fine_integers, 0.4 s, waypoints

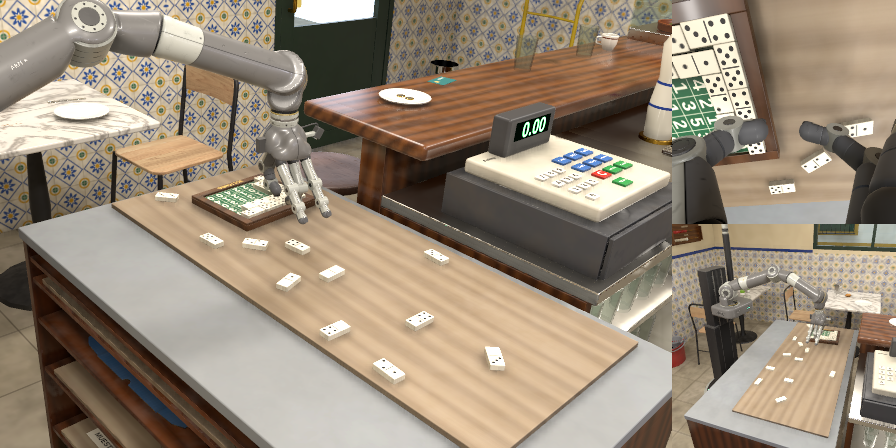R 784 89 78, 3 1 -100, 8 -100 0, 31, tips 0 -28 157, 30 123 158, 0 26 160, -30 125 157. Base. Camera 80 -1200 738, 49 75 -44, 85 -52 7
78389,8856,7751,-31348,-1221,-434,3130,0,-2844,15750,3034,12333,15830,0,2616,16046,-3034,12500,15664,0,0,0

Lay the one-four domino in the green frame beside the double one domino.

76842,1459,7034,-29538,11407,348,3140,0,-2857,15758,3034,12543,15650,0,2627,16037,-3034,12548,15644,-5,0,-1
